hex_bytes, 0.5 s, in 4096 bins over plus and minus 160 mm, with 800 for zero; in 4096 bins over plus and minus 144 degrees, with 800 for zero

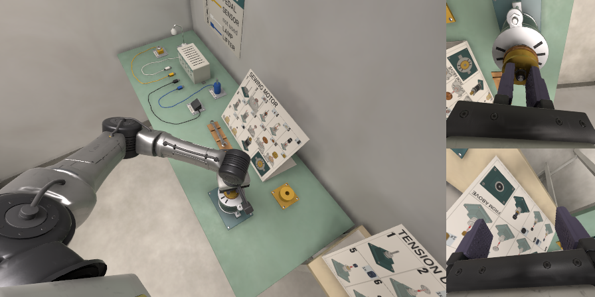R 479 623 -310, 12 98 13, -99 13 -2, 94. L 30 685 227, -1 100 0, -98 -1 -21, 20. Base. Head 45 61. Camera 1731, 0 88 48, 100 0 0

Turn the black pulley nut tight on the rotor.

8008008008008008000007F48008017FF8006EFFF4800800800800800
